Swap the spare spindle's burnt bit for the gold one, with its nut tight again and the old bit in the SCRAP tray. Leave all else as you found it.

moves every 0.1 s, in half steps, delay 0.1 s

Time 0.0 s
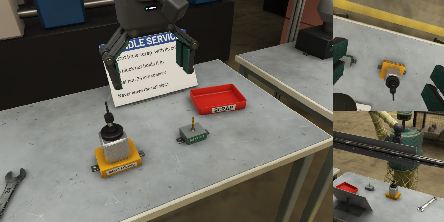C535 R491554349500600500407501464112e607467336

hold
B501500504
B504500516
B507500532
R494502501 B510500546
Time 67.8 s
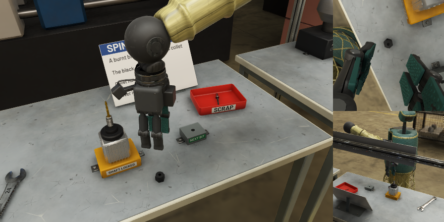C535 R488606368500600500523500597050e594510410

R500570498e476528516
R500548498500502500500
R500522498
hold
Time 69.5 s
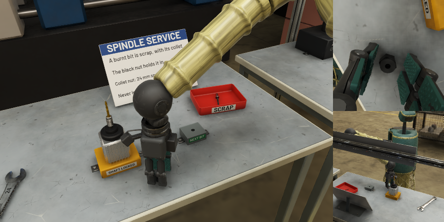C535 R489637368500600500521500598042e583522415

hold
hold
R498500500500500500460
R498500500500500500460
R500500500500500500460
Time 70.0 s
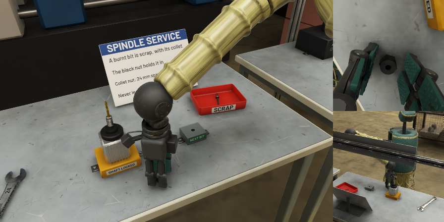C535 R489638368500600500521500598042e582522416

R500500498500500500470
R500500498
hold
hold
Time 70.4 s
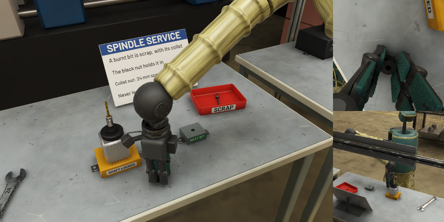C535 R489638368500600500521500598020e582522416

hold
R500478500
R500454500500498500500
R500426498500494500500e534476493
R500406500500492500500e539472488
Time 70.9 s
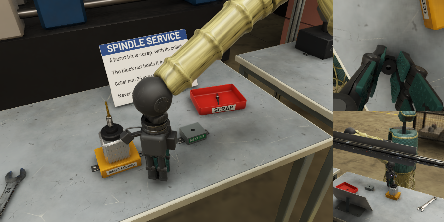C535 R489633368500600500521500598020e584520415

R500396500500490500500e540466484
R498392500500488500500e537464481
R496390499500488498500e534466483
R493392503500490498500e524470481
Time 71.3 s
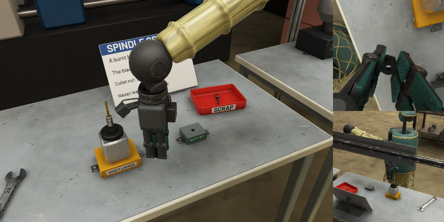C535 R489611368499600500514500599020e593513411

R479396512500488498500e510472482
R461404521500486500500e491474484
R439422530500486500500e468480489
R422444541500486500500e446488493
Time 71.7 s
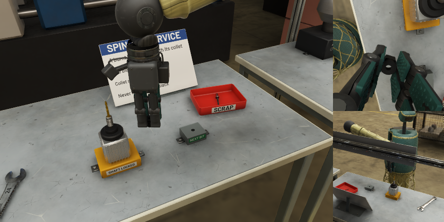C535 R484588370500600500504500600020e596507408

R410468551502488500500e431498496
R407486552502490500500
R417502544502490500500
R433512535502492502500
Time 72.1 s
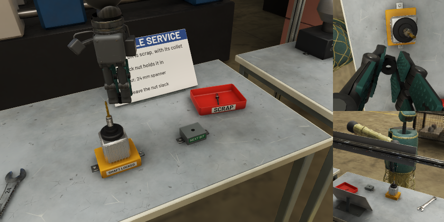C535 R466580380501600500495501600020e582506406

R461524521
R486530509
R498530502
R498524500
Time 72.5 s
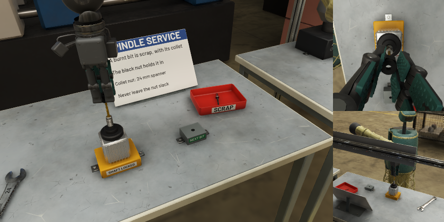C535 R457585385500600500492500600020e574508407

R498514500
hold
hold
hold
R500504498
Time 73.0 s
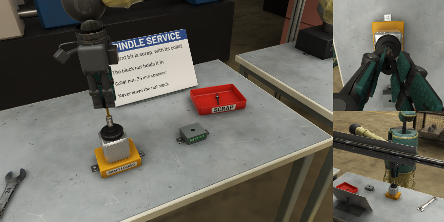C535 R457587385500600500492500600020e574509407

R500510500
Re499510506
hold
hold
